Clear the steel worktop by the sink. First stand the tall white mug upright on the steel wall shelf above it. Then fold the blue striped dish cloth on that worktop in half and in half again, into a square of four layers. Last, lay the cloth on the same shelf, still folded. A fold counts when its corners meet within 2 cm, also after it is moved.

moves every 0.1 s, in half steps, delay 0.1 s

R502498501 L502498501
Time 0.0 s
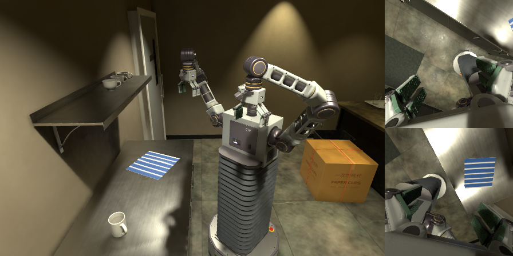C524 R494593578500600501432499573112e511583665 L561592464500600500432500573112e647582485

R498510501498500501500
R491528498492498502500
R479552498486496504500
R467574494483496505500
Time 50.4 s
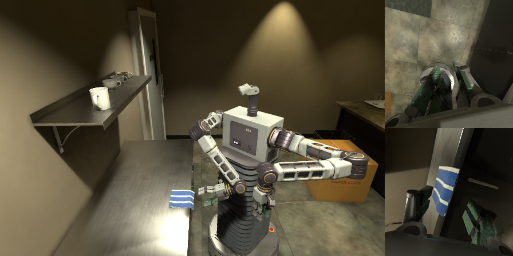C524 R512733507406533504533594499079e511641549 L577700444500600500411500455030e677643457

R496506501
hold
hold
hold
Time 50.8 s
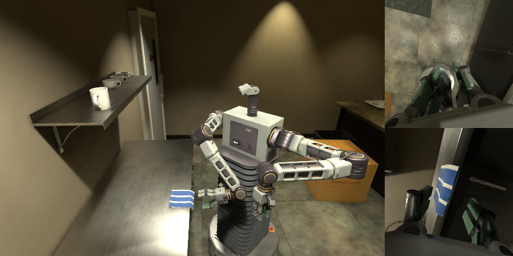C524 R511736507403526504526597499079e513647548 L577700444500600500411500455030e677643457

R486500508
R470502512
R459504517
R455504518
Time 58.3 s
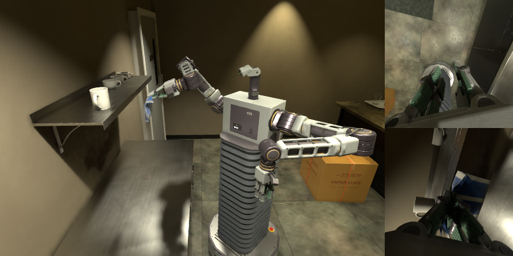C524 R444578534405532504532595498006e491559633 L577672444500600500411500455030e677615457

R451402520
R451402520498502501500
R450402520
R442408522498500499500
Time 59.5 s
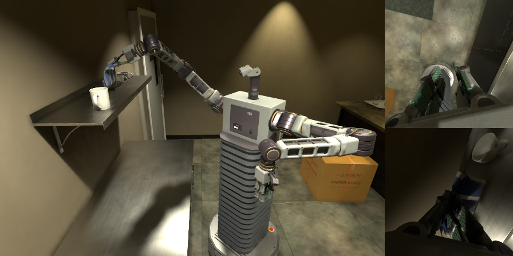C524 R395541547408539504539592498006e487563628 L577672444500600500411500455030e677615457

R406510505498500509500
R408518504501498510500
R418524504500498508500 L501496502
R455538504
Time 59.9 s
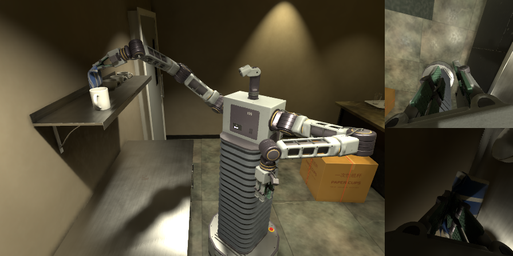C524 R374544548406533504533594499006e483567621 L577672444500600500411500455030e677615457

R499550502499500498500
R532552502500500494500
R549546503499500490500
R556542501499500488500
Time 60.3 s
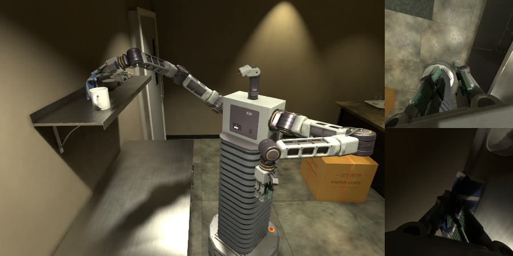C524 R374554548406535503535594499006e480571625 L576672444500600500411500455030e678615458

R556542499498500486500
R549544499500500485500
R543548499500500485500
R539550500500500485500
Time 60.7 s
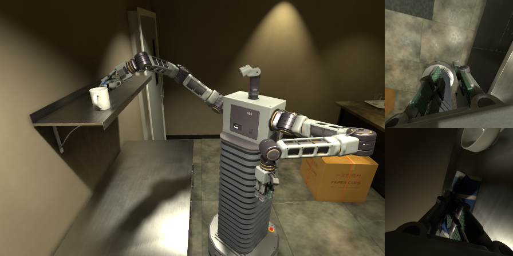C524 R384562548409542503542591499006e479571633 L577672444500600500411500455030e677615457

R540550502500500485500
R540548502499500488500e498502507
R540542502499500490500
R538530502500500492500
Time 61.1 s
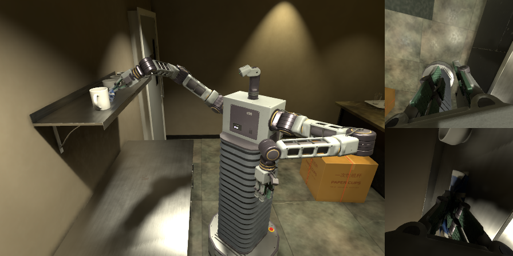C524 R394575547414550503550586498006e479573637 L576672444500600500411500455030e677615457

R530518502
R517506502
R507500502
hold
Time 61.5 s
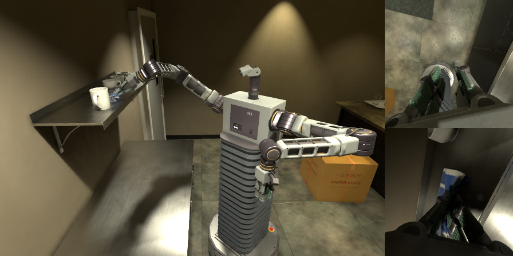C524 R399579547415552503552585498006e479573639 L577672444500600500411500455030e677615457

hold
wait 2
R505496503500500500510
R507496502500500500517
R507494502
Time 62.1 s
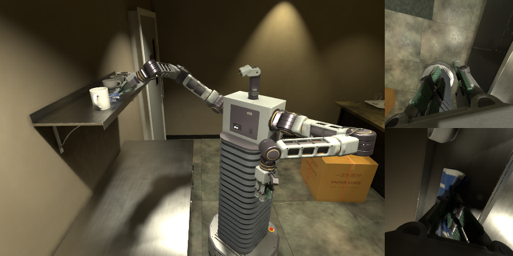C524 R399579547415553503552585498007e479573639 L577672444500600500411500455030e677615457

R509492504499500498510
R521488502
R534482503500500500514
R542476503
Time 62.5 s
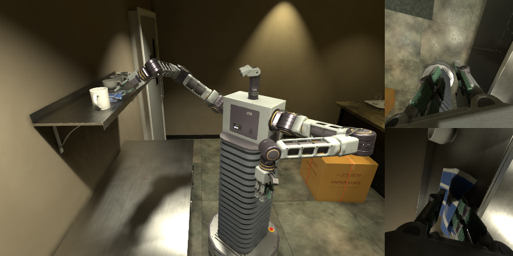C524 R402577547415553503553585498029e479572640 L577672444500600500411500455030e677615457

R542472503500500500525
R537468500
R532468502500502500530
R528470503
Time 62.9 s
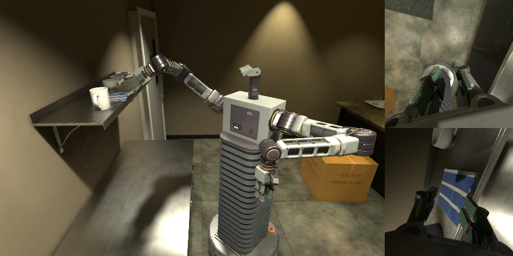C524 R411571547415553503553585498063e481570640 L577672444500600500411500455030e677615457

R528470503500500500529
R528468503
R530468502500500500525
R526472503
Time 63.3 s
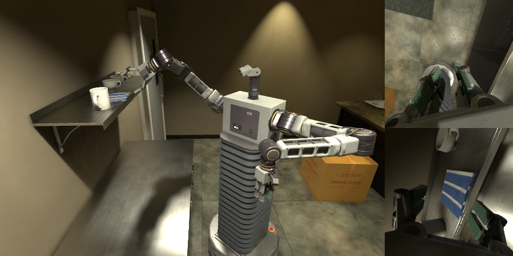C524 R416565546415553503553585498100e484567640 L577672444500600500411500455030e677615457

R521476502
R513486503
R505494503
hold
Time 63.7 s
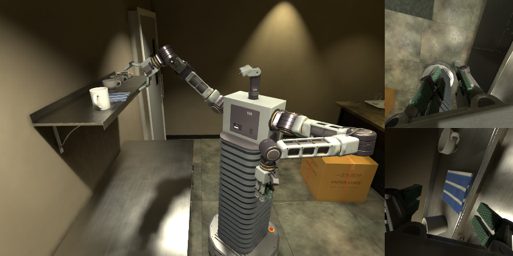C524 R420561546415553503553585498112e485565639 L577672444500600500411500455030e677615457

hold
hold
R502496506
hold
hold
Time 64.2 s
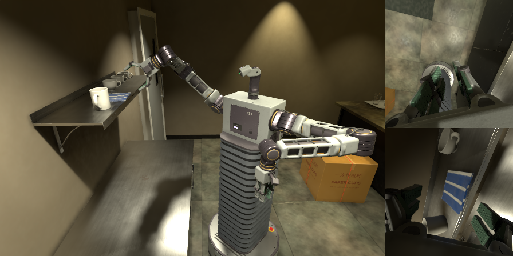C524 R420561546415553503553585498112e485565639 L577672444500600500411500455030e677615457

hold
hold
hold
hold
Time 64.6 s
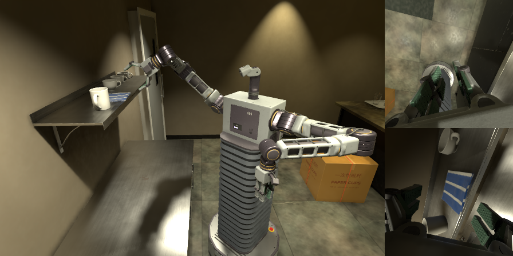C524 R420561546415553503553585498112e485565639 L577672444500600500411500455030e677615457

hold
hold
hold
hold
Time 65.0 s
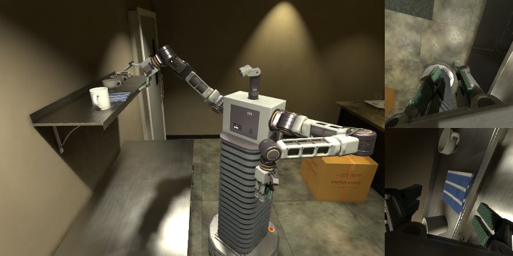C524 R420561546415553503553585498112e485565639 L577672444500600500411500455030e677615457

done
